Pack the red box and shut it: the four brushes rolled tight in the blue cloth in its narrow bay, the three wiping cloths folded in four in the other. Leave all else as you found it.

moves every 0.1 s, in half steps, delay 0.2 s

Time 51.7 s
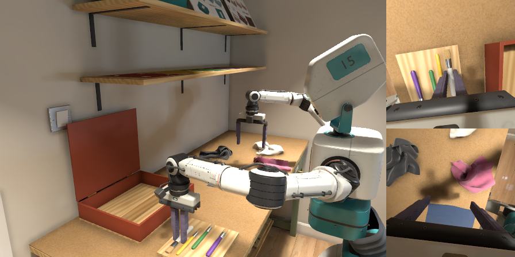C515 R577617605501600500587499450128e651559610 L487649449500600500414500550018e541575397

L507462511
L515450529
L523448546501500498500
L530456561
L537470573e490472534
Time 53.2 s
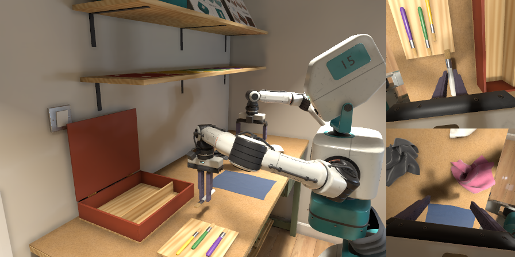C515 R577617605501600500587499450128e651558610 L511635495500600500414500550018e535563422

L540502580
L540502580e503492570
L540502580e507490571
L541502578e509496572
L542502579e513500572
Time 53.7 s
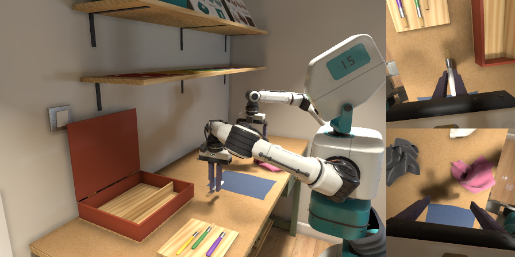C515 R577617605501600500587499450128e651558610 L523636517500600500414500550018e534560441

L541502578e517502575
L541500578e519504574
L541500578e524506574
L540502580e528510575
L541504581e533512575
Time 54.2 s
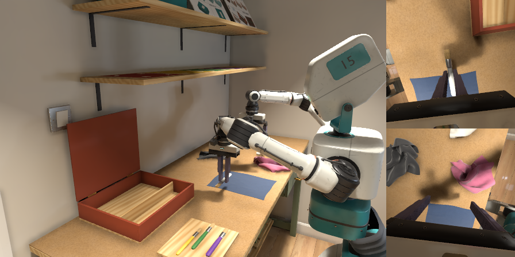C515 R577616605501600500587499450128e651558610 L534636538501600500414501550018e539560462

L542512576
L539524572
L537534569
L534540562
L522544540
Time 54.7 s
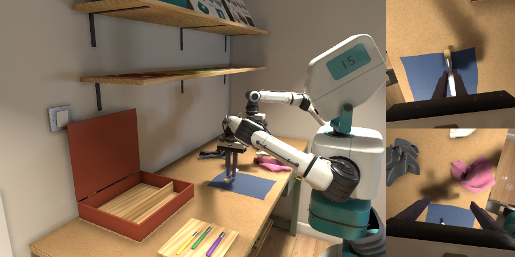C515 R577617605501600500587499450128e651558610 L545640559501600500414501550018e548565483

L508542517e509516515
L501524506e502504504
hold
L500500500
hold
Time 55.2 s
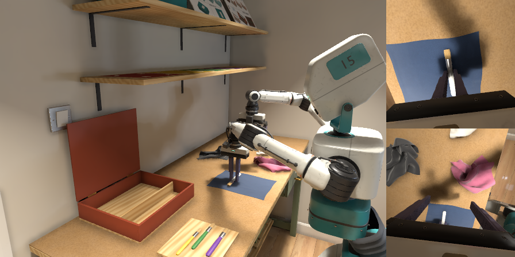C515 R577617605501600500587499450128e651558610 L550649567500600500414500550018e553572492

L498500499500500500510
L498500499500500500505
hold
hold
hold
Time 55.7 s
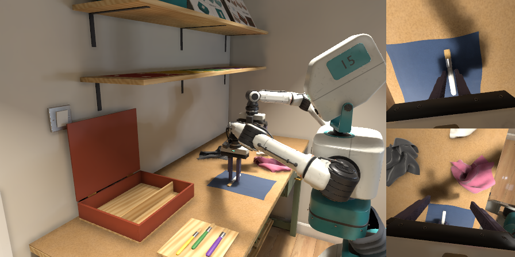C515 R577617605501600500587499450128e651558610 L549649566500600500414500550028e553572492

hold
hold
hold
L500482500
L498464496499500502500
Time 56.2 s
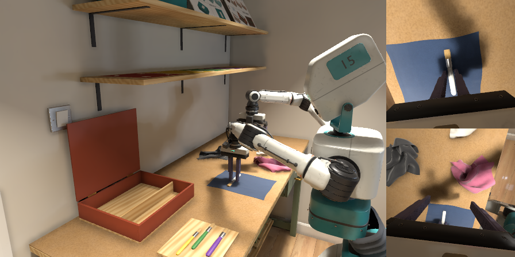C515 R577617605501600500587499450128e651558610 L549649566500600500414500550023e553572492

L488454478
L477458454
L466464438
L464470430e464468434
L473484423e466468426
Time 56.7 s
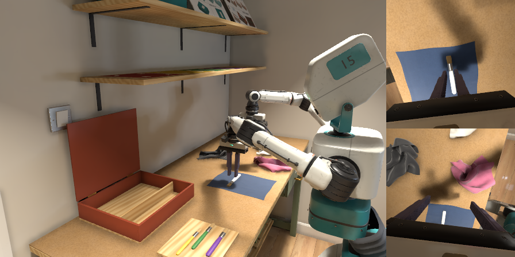C515 R577617605501600500587499450128e651558610 L546640560499600500414499550023e550567486

L481494417e467476422
L484500414e469482421
L485500415
L485500415
L485498415
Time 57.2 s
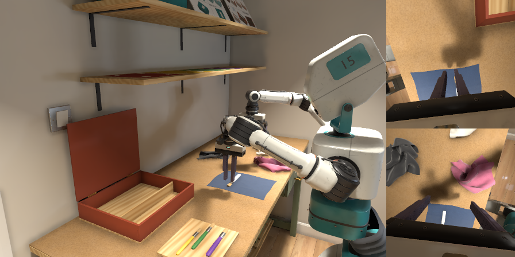C515 R577617605501600500587499450128e651559610 L539637538499600501414499550023e540559465

L485498415e488494421
L485500415e495492421
L485500415
L485500415
L485500415
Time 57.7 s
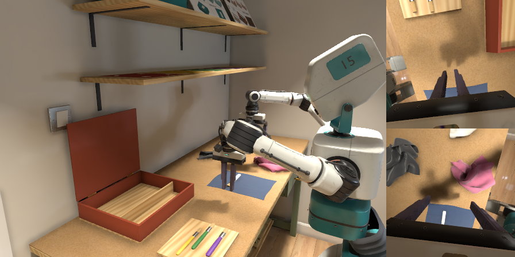C515 R577617605501600500587499450128e651559610 L535637515499600501414499550023e536557442

L485498415e508506420
L485498415e513508420
L485500415e515516420
L485500415e519522422
L485498415e523524422
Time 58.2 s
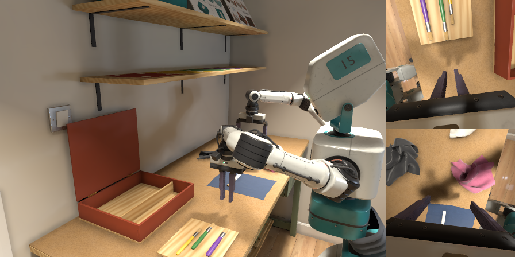C515 R577617605501600500587499450128e651558610 L531636491500600501414499550023e537560419

L485500415
L485500415
L485500415
L485500415
L480510419
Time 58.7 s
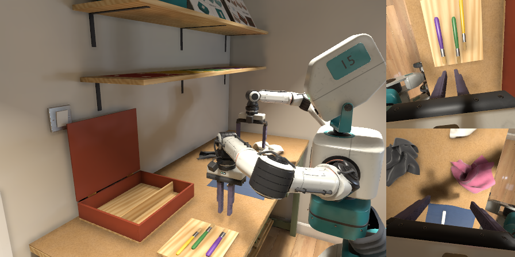C515 R577617605501600500587499450128e651558610 L527636468500600501414499550023e544568396

L473522426
L468534435
L470542443
L481544467
L495540490
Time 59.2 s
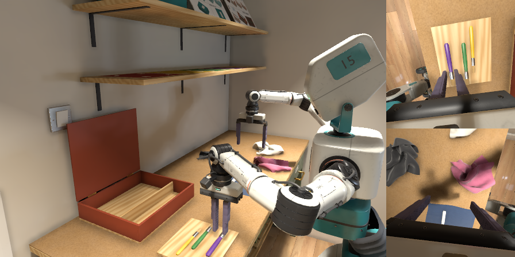C515 R577617605501600500587499450128e651558610 L520642448500600501414500550023e553581381

L500524500
hold
hold
hold
L500500500500500500496
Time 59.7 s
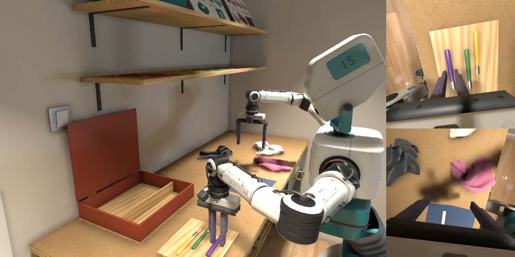C515 R577617605501600500587499450128e651558610 L518648445500600500414500550023e555584379

hold
hold
hold
L500500500500498500496
hold
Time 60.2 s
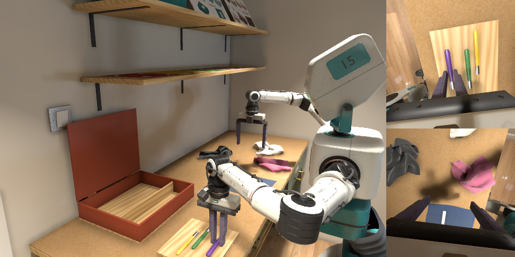C515 R577617605501600500587499450128e651558610 L518648445500600500414500550019e555584379

L500500500500500500496
hold
hold
hold
L501482506
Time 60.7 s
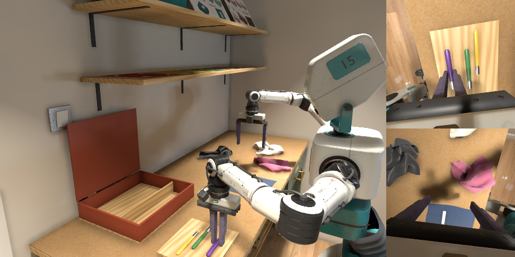C515 R577617605501600500587499450128e651558610 L518648445500600500413500550016e555584379

L506462513
L512450529
L518448550
L522458566e470446543
L525470577e467446552
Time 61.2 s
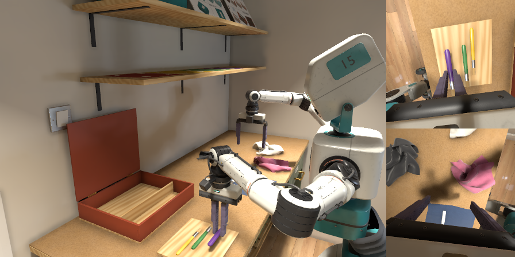C515 R577617605501600500587499450128e651558610 L520640450499600500413500550016e553582381

L526484583e465454558
L526498585e465460566
L524502586e468462570
L524502586e470468573
L523502588e473472576
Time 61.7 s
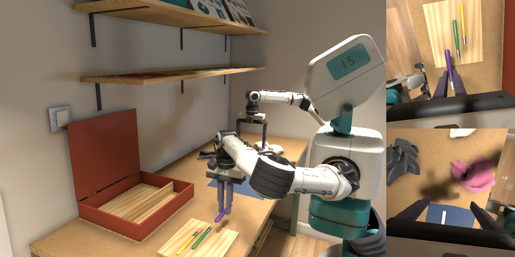C515 R577617605501600500587499450128e651558610 L527635471500600499413500550016e544568396

L524504586e477474580
L524502586e482478581
L525502587e485482583
L525502587e490486583
L524502586e494488584
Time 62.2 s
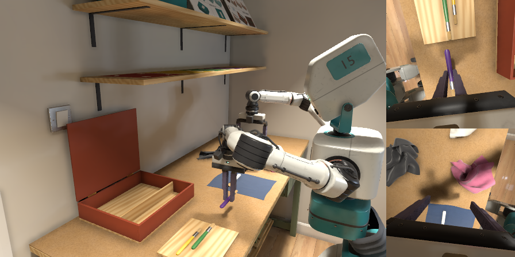C515 R577617605501600500587499450128e651558610 L534636495500600499413500550016e537560419

L524504586e499492584
L523502588e503494585
L524502586e507498585
L525502584e511502583
L524502586e516504583
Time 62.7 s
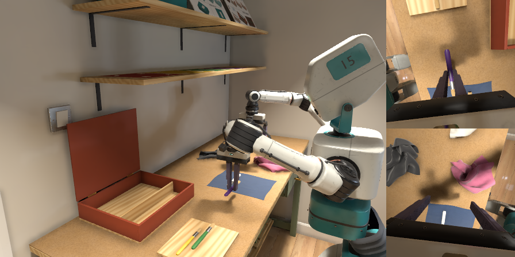C515 R577617605501600500587499450128e651558610 L541636519500600499413500550016e536557443

L524502586e520508584
L524502586e524510582
L524504586e530514580
L527512584e532520580
L531522579e533526575
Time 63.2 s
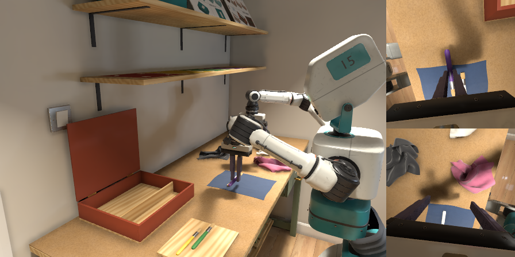C515 R577616605501600500587499450128e651558610 L547637542500600499413501550016e541559466

L529532573e533530568
L527542562e531534560
L516546538e519530538
L506542516e505520515
L501524503
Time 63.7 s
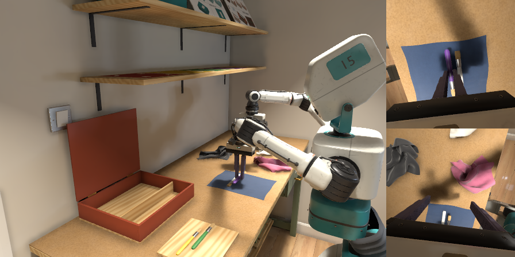C515 R577617605501600500587499450128e651558610 L556645562500600499413500550016e551566487

L500508500
hold
hold
L500500500500502500510
L500500500500502500505
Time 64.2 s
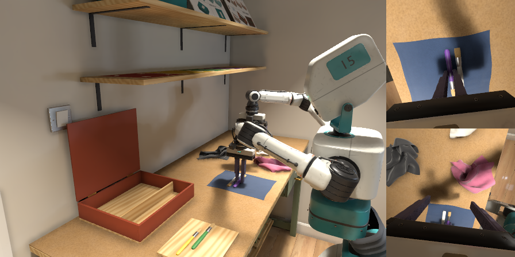C515 R577617605501600500587499450128e651558610 L556650563500600500413500550016e551569489

hold
hold
hold
hold
hold
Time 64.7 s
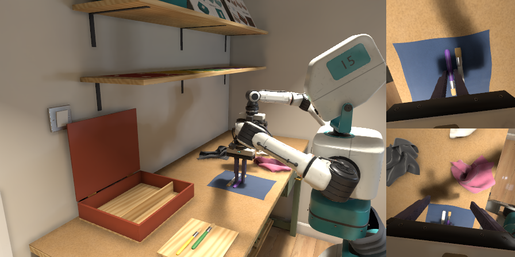C515 R577617605501600500587499450128e651558610 L556650563500600500414500551021e551569489

hold
L500482500500498500500
L498462496
L486454477
L475458453
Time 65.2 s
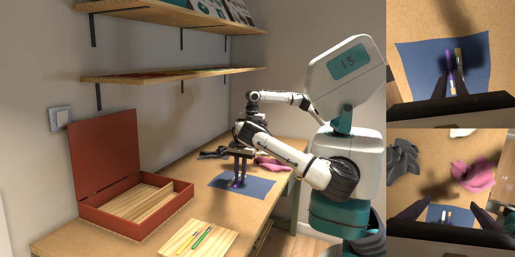C515 R577617605501600500587499450128e651559610 L556647563500600500413500550021e551569489

L464464437e468468439
L462472429e467470432
L464484423e466480426
L466494419498500499500e467488425
L466498419e471490422
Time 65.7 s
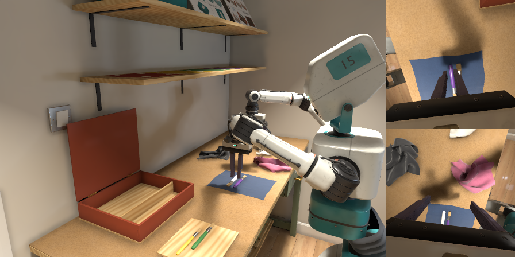C515 R577617605501600500587499450128e651558610 L548637548500600501413499550021e545561475

L467500418e475492423
L467500418e481496422
L467498418e485498422
L466498419e488502421
L466498419e492504424
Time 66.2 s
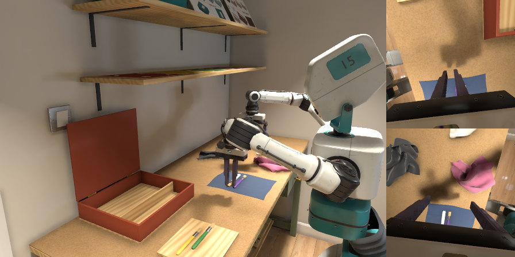C515 R577617605501600500587499450128e651559610 L538637525500600501413500550021e537558453

L467500418e495506421
L467500418e500508422
L469498419e504510422
L469498419e508514424
L467500418e511516427
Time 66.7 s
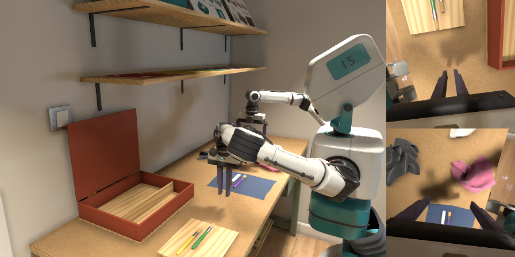C515 R577617605501600500587499450128e651558610 L529636503500600501413500550021e535560431

L466500419e514518429
L467500418e518518431
L467498418
L467498418
L466500419
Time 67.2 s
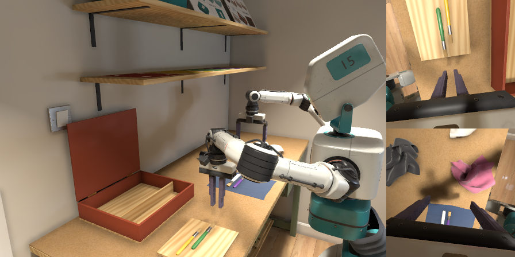C515 R577617605501600500587499450128e651559610 L520636481500600500413500550021e538564410

L466508424
L464520425
L465534433e519526462
L468542442e515522472
L481544467
